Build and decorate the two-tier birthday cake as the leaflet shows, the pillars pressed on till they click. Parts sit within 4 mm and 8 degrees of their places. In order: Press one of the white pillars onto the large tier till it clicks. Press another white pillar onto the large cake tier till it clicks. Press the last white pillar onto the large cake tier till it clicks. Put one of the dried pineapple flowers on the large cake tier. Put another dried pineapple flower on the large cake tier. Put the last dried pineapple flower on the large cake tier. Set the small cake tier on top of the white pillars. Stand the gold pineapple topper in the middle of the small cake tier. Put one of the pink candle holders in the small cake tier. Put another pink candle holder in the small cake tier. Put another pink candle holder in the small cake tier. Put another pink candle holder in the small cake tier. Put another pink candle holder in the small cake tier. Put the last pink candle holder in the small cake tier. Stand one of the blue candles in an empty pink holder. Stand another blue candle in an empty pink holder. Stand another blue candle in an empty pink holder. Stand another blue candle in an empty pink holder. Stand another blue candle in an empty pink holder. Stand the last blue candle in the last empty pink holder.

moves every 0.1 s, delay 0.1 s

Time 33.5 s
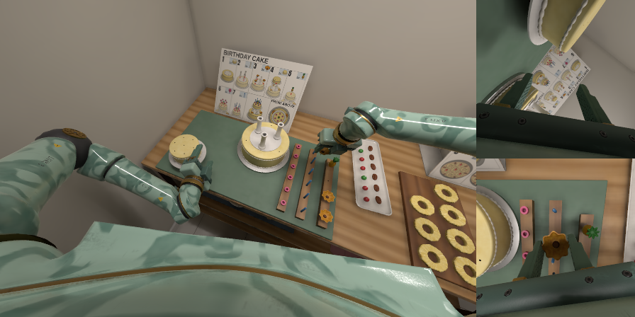C557 R575616344504597525599500486039e616536279 L463619333508522597470408524072e401568301

R469481548 L465515476512496515500e485526470
R467484547 L466516478511496515500e485525468
R465487546 L467516480511495515500e486522468
R461491544 L472516488510496513500e493517476
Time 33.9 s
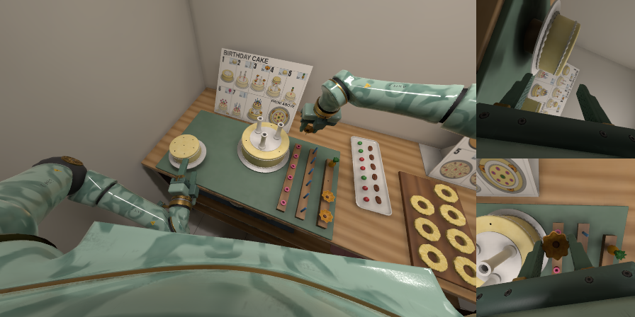C557 R564610361504597525599500486039e604535290 L451624325500509600488401509072e396575291

R458495540 L481515495507498510500
R454503533501500500500 L490509499504499506500
R452510525
R457515512 L500500500
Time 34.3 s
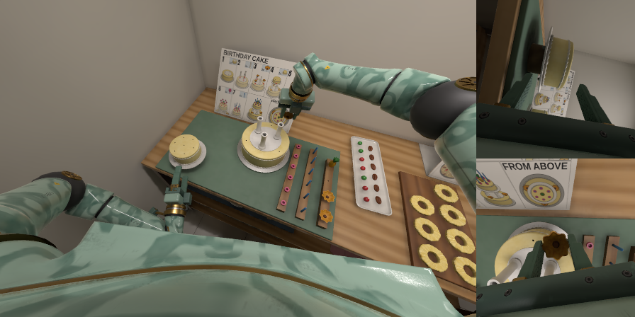C557 R543610378504597525599500486039e575539303 L444629323496499600501400499072e394581284

R468514503
R483510499
hold
R500501499
